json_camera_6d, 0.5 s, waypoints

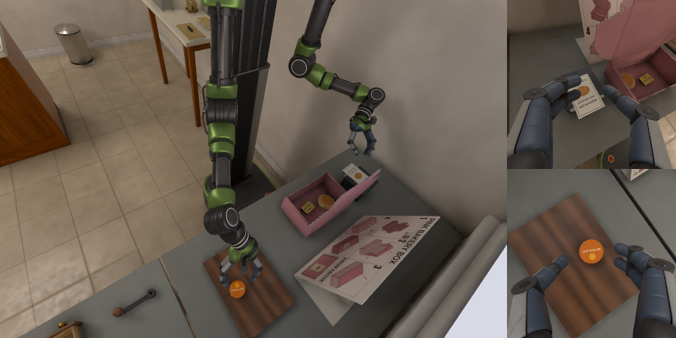R -44 345 734, -12 92 38, -98 -4 -21, 66, tips 0 -42 145, 12 41 147, -12 41 146. L 462 -75 993, 7 100 -1, -98 6 -18, 30, tips 0 24 145, 12 -23 146, -12 -23 146. Base. Camera 887, 11 -59 -80
{"right": {"position": [-0.044, 0.345, 0.734], "rotation": [0.177, 0.398, -0.900, -0.977, -0.043, -0.211], "gripper": 0.066, "thumb": [0.000, -0.042, 0.145], "index": [0.012, 0.041, 0.147], "middle": [-0.012, 0.041, 0.146]}, "left": {"position": [0.462, -0.075, 0.993], "rotation": [0.182, -0.024, -0.983, -0.981, 0.063, -0.183], "gripper": 0.030, "thumb": [0.000, 0.024, 0.145], "index": [0.012, -0.023, 0.146], "middle": [-0.012, -0.023, 0.146]}, "base": [0.000, 0.000, 0.000]}

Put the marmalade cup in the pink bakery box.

{"right": {"position": [-0.051, 0.391, 0.772], "rotation": [0.177, 0.398, -0.900, -0.976, -0.042, -0.211], "gripper": 0.073, "thumb": [0.000, -0.046, 0.145], "index": [0.012, 0.045, 0.147], "middle": [-0.012, 0.045, 0.146]}, "left": {"position": [0.462, -0.074, 0.993], "rotation": [0.181, -0.023, -0.983, -0.981, 0.063, -0.182], "gripper": 0.030, "thumb": [0.000, 0.024, 0.145], "index": [0.012, -0.023, 0.146], "middle": [-0.012, -0.023, 0.146]}, "base": [0.000, 0.000, 0.000]}
